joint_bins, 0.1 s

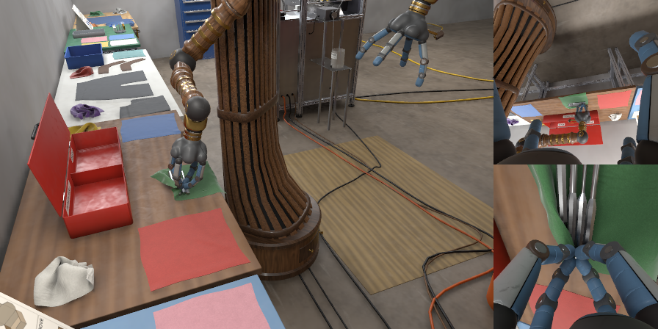R joints -12 -49 64 114 27 -87 -45, -5 -713 888, -19 -21 -96, 98 3 -20, 7, tips 0 -14 177, 11 0 176, 0 12 176, -12 1 176. L joints -1 83 -82 79 101 -89 -111, 561 -262 1241, -29 -18 -94, 94 -22 -25, 195, tips 0 110 179, 146 0 157, 0 -110 179, -146 0 157. Torso joints 533. Base. Camera 726 -1552 1599, -42 75 -51, 88 47 -3

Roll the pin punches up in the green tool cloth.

128 128 130 127 133 127 126 5 128 127 129 130 128 130 128 129 129 126 128 129 128 128 128 128 128 128 128 255 128 128 128 128 128 128 128 128 128 128 128 128 128 128 128 128
